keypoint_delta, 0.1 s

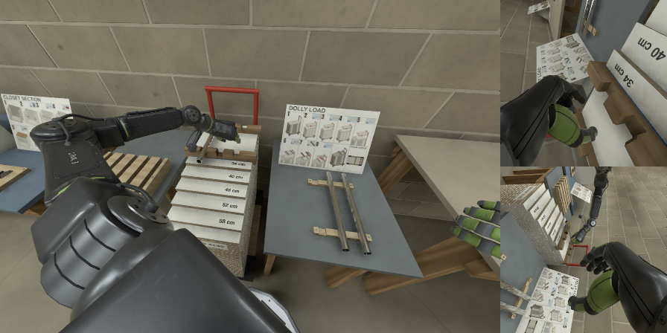R 356 250 98, 5 63 78, -96 -17 21, 57, tips 15 11 124, 21 83 125, 3 82 126, -12 82 122, -28 84 110. L -84 449 594, 10 81 58, -99 0 17, 30, tips 15 -16 124, 15 -77 125, 7 -43 74, -10 -40 66, -21 -39 59. Base. Head 39 46. Camera 635, 0 72 70, 100 0 0

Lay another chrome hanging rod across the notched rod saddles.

R500500500504501499496499501t500500500m500500500r500500500l500499500 L540499466504500500504500498t500500500m500500500r500500500l500500500 B500500500
